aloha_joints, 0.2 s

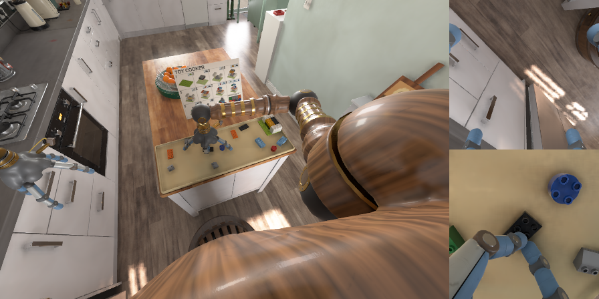R joints 47 70 -104 117 -115 88 98, 553 -129 30, 0 0 -100, -91 42 0, 0, tips 0 -8 178, 131 0 168, 0 8 178, -131 0 169. L joints 75 106 -112 110 99 -64 120, 579 504 162, 0 0 -100, 0 -100 0, 195, tips 0 110 179, 110 0 179, 0 -110 179, -110 0 179. Torso joints 436. Camera 99 -27 765, 48 -22 -85, -42 -91 0
[1.313, 1.848, -1.956, 1.916, 1.719, -1.122, 2.087, 1.00, 0.000, 0.110, 0.179, 0.110, 0.000, 0.179, 0.000, -0.110, 0.179, -0.110, 0.000, 0.179, 0.812, 1.214, -1.811, 2.047, -2.004, 1.533, 1.717, 0.00, 0.000, -0.008, 0.178, 0.131, 0.000, 0.168, 0.000, 0.008, 0.178, -0.131, 0.000, 0.169, 0.436]

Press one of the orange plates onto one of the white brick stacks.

[1.313, 1.848, -1.956, 1.917, 1.719, -1.122, 2.087, 1.00, 0.000, 0.110, 0.179, 0.110, 0.000, 0.179, 0.000, -0.110, 0.179, -0.110, 0.000, 0.179, 0.814, 1.226, -1.794, 2.058, -1.985, 1.546, 1.726, 0.00, 0.000, -0.007, 0.177, 0.133, 0.000, 0.167, 0.000, 0.006, 0.177, -0.133, 0.000, 0.167, 0.436]
